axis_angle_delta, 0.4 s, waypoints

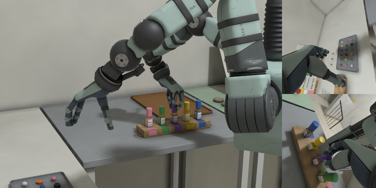R 441 -376 894, 1 -1 -100, -96 27 -1, 13, tips 12 27 104, 20 51 105, 5 54 105, -8 36 47. L 433 288 1053, 0 0 -100, -100 0 0, 81, tips 13 10 103, 18 -89 104, 3 -89 105, -11 -90 102. Base. Camera -79 1223 1444, 36 -89 -29, -92 -38 0

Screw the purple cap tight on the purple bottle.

right position: -0.1 0.0 0.0; rotation: 0.05 0.01 -1.00 10.0; gripper: 0.0; thumb: 0.3 1.5 -0.6; index: -0.1 -0.7 -0.2; middle: 0.0 -0.9 -0.3; ring: 0.0 0.0 0.0
left position: 0.0 0.0 0.0; rotation: -0.28 -0.94 0.18 0.1
base: 0.0 0.0 0.0
